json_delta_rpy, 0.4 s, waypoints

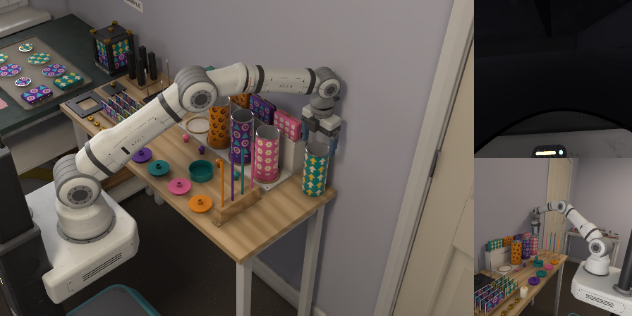R 706 -285 186, 1 -1 -100, 0 -100 1, 94. Base. Camera -421 -1155 1359, 51 56 -66, 74 -67 0

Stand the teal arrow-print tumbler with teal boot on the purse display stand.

{"arm": {"position": {"x": 0.8, "y": -0.1, "z": -85.2}}}
